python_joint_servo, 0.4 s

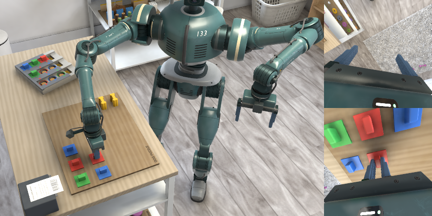R joints 92 30 -110 60 -79 75 78, 592 -248 885, -1 0 -100, -76 -65 1, 15. L joints -33 129 36 100 121 -81 30, 441 327 1086, 0 0 -100, 0 100 0, 110. Torso joints 392. Base. Camera 1539 248 2092, -72 -18 -67, -26 97 2
right.servo_j([1.601, 0.522, -1.912, 1.044, -1.376, 1.310, 1.358])
right.gripper.move(0.015)
left.servo_j([-0.581, 2.249, 0.632, 1.746, 2.108, -1.420, 0.531])
left.gripper.move(0.110)
torso.move(0.392)
base.move(0.000, 0.000, 0.000)

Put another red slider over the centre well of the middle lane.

right.servo_j([1.745, 0.699, -1.943, 1.308, -1.374, 1.370, 1.405])
right.gripper.move(0.009)
